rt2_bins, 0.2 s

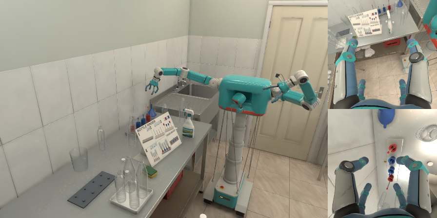R 319 -809 350, 5 -37 -93, 71 67 -23, 82, tips 0 -48 123, 48 0 123, 0 48 123, -48 0 123. L 453 227 535, 7 -74 -67, -86 -39 34, 126, tips 0 73 123, 73 0 123, 0 -73 123, -73 0 123. Base. Camera 2108 280 1041, -82 -43 -39, -47 88 1

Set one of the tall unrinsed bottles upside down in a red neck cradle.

0 128 128 128 128 128 128 89 128 128 128 128 128 128 128 128 128 128 128 128 128 129 128 128 128 128 0 128 128 128 128 128 128 128 128 128 128 128 128 142 128 127
